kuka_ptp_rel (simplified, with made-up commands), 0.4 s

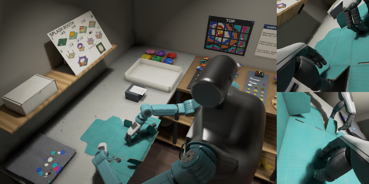R joints 33 13 -40 86 40 -66 -21, 476 -32 18, 0 0 -100, 54 84 0, 37, tips 15 21 125, 21 73 125, 4 73 125. L joints 48 34 -58 74 77 -34 -29, 570 147 40, 16 -18 -97, -65 72 -24, 40, tips 14 -19 124, 21 -74 126, 4 -74 125. Torso joints 386. Base. Camera 0 692 1129, 39 -66 -64, -88 -47 -5

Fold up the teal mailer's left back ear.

R: GRIP(37.2)
R: SET_middle({middle_x -1.3, middle_y -0.4, middle_z -0.9})
L: PTP_REL {A1 2.47, A2 -0.84, A3 -1.46, A4 3.70, A5 -6.02, A6 -1.77, A7 8.98}
L: GRIP(39.8)
L: SET_thumb({thumb_x 1.1, thumb_y 0.0, thumb_z 0.0})
